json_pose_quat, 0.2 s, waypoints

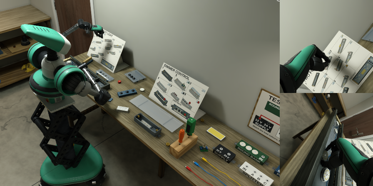R 325 174 907, 34 0 -94, 2 100 1, 25, tips 14 19 125, 14 73 126, 7 45 63, -10 42 56, -22 42 51. L 598 279 1164, 35 3 -93, -88 34 -32, 0, tips 10 -45 122, 21 -49 125, 6 -44 69, -10 -41 61, -22 -40 55. Base. Camera -557 -1527 2232, 52 58 -62, 75 -66 2
{"right": {"position": [0.325, 0.174, 0.907], "rotation": [0.175, 0.011, 0.984, 0.001], "gripper": 0.025, "thumb": [0.014, 0.019, 0.125], "index": [0.014, 0.073, 0.126], "middle": [0.007, 0.045, 0.063], "ring": [-0.010, 0.042, 0.056], "little": [-0.022, 0.042, 0.051]}, "left": {"position": [0.598, 0.279, 1.164], "rotation": [0.158, -0.566, 0.805, -0.089], "gripper": 0.000, "thumb": [0.010, -0.045, 0.122], "index": [0.021, -0.049, 0.125], "middle": [0.006, -0.044, 0.069], "ring": [-0.010, -0.041, 0.061], "little": [-0.022, -0.040, 0.055]}, "base": [0.000, 0.000, 0.000]}

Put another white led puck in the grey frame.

{"right": {"gripper": 0.028, "thumb": [0.015, 0.017, 0.125], "index": [0.015, 0.076, 0.126], "middle": [0.007, 0.043, 0.070], "ring": [-0.010, 0.042, 0.060], "little": [-0.021, 0.040, 0.057]}, "left": {"thumb": [0.012, -0.045, 0.122], "index": [0.021, -0.047, 0.124], "middle": [0.006, -0.044, 0.068], "little": [-0.021, -0.040, 0.055]}}
